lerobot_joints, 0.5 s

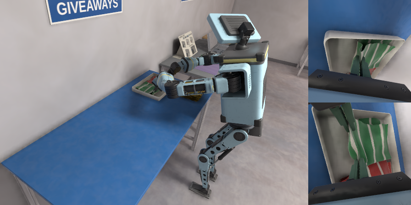R joints 84 21 -84 77 55 -54 -33, 619 -52 860, 44 29 -85, 89 1 46, 3. L joints 87 21 -89 77 55 -53 -28, 616 51 856, 45 -26 -86, 89 1 46, 4. Torso joints 473. Base. Camera -57 1329 1694, 39 -74 -56, -86 -51 8
{"right_j1.pos": 83.9, "right_j2.pos": 21.4, "right_j3.pos": -83.8, "right_j4.pos": 76.8, "right_j5.pos": 54.6, "right_j6.pos": -53.7, "right_j7.pos": -33.4, "right_grip.pos": 3, "left_j1.pos": 86.6, "left_j2.pos": 21.1, "left_j3.pos": -88.7, "left_j4.pos": 77.4, "left_j5.pos": 54.8, "left_j6.pos": -52.9, "left_j7.pos": -28.3, "left_grip.pos": 4, "t1.pos": 473.0, "forward.pos": 0.0, "left.pos": 0.0, "turn_left.pos": 0.0}

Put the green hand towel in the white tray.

{"right_j1.pos": 83.0, "right_j2.pos": 21.9, "right_j3.pos": -84.0, "right_j4.pos": 77.7, "right_j5.pos": 54.9, "right_j6.pos": -54.2, "right_j7.pos": -33.1, "right_grip.pos": 0, "left_j1.pos": 85.8, "left_j2.pos": 21.1, "left_j3.pos": -88.8, "left_j4.pos": 77.8, "left_j5.pos": 55.3, "left_j6.pos": -53.5, "left_j7.pos": -27.9, "left_grip.pos": 0, "t1.pos": 472.9, "forward.pos": 0.0, "left.pos": 0.1, "turn_left.pos": 0.0}
